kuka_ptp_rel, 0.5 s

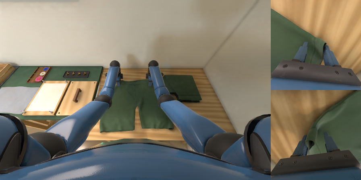R joints -8 40 55 0 -95 -83, 656 -137 847, 0 0 -100, -100 -1 0, 50. L joints -6 39 57 0 -96 -84, 654 158 846, 0 0 -100, 100 1 0, 50. Torso joints 670. Base. Head 0 57. Camera 100 0 1582, 54 0 -84, 0 -100 0

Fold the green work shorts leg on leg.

R: PTP_REL {A1 0.03, A2 0.58, A3 -0.69, A4 0.00, A5 0.08, A6 -0.03}
R: GRIP(53.8)
L: PTP_REL {A1 0.01, A2 0.13, A3 0.19, A4 -0.05, A5 0.16, A6 -0.01}
L: GRIP(53.6)
